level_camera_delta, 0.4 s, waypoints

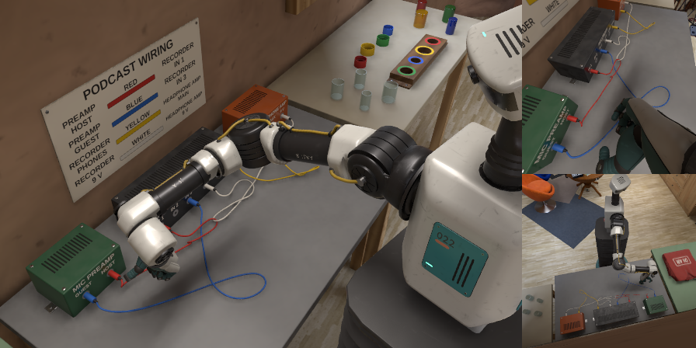R -276 966 723, -59 81 -5, 54 43 72, 32, tips 15 14 109, 16 79 108, 6 44 74, -10 40 66, -21 39 60. Base. Camera 1106, 0 67 74, 100 0 0

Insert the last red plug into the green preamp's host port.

done
